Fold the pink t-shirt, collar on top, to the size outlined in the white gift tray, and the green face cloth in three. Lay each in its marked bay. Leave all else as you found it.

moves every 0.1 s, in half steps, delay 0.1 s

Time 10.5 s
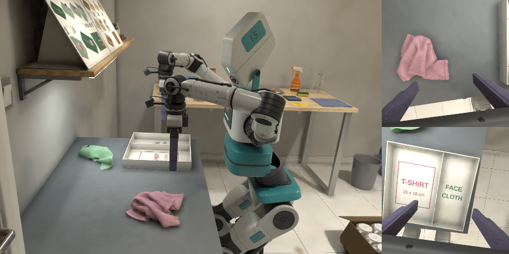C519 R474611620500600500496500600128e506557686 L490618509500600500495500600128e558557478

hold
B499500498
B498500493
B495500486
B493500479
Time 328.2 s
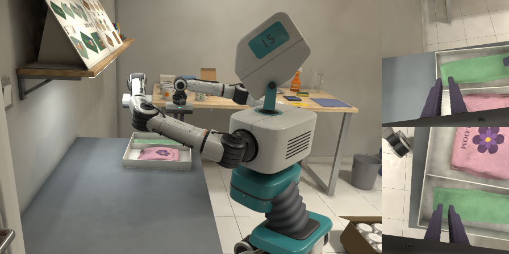C519 R491642629500600500400500495014e565584630 L443626616493591540600503509015e464581518

R502488500502500502540 L503492486500498500540
R504476501502500502540 L506484471500496500540
R505466503503498503540 L509478457500494500540
R509456504503498505540e519472508 L514470444500494500540
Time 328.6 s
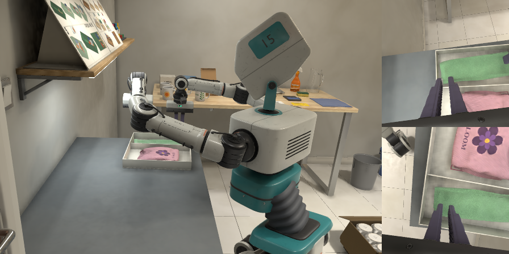C519 R492639630499600501400499495015e566582631 L444624613493591540599503511015e463580514

R514452503505498505540e525466509 L516466436500494500540
R518452504505496505540 L519468432500492500540
R518454504505496505540 L519472431498492498540e496488434
R520456502505496505533 L518474428498494498540
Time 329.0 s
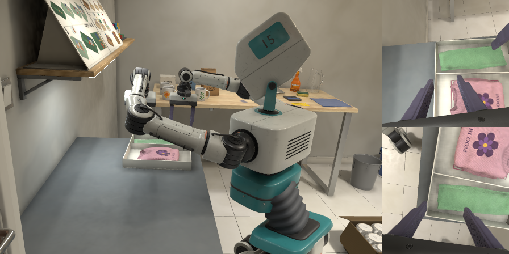C519 R494629630495600504400496493095e571576633 L447617600490591540599504516055e461578501

R522460501505496507500 L518476428498494498540
R526464502503496507500 L520480429497492497540
R528464502502494509500 L520482429497492497533
R533464499504494509500 L518484428497492497500
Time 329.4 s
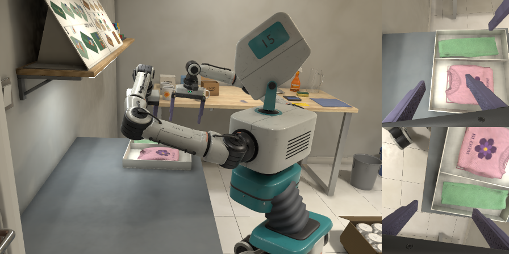C519 R499620631490599507401491490128e578572637 L452612584489591539598503522096e461577488

R537466500504494509500 L518484426495492497500
R541468501505494507500 L520484427495492497500e511496449
R543470501503494507500 L520488427495492497500
R545472502502494509500e555488518 L521490425497492497500
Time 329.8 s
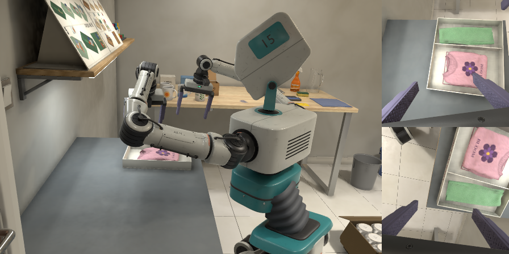C519 R507613631482598510403484485128e588569642 L456608568488592536596502528128e463578476

R547474502504494509500 L520490427497492497500
R545478502505494507500 L519492434497494497500
R537484500503496505500 L514496446497496497500
R526490502502498502500 L508498463497496497500
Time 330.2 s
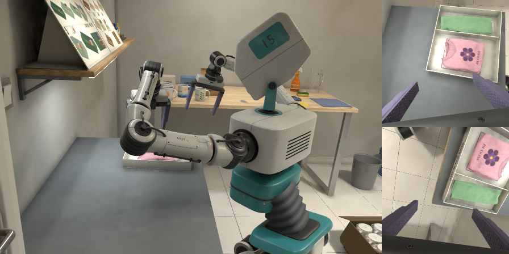C519 R517607632475596512405478480128e601568646 L461606552487593534594501533128e466580464

R516494501500498502500 L507500479
L502500490
hold
hold
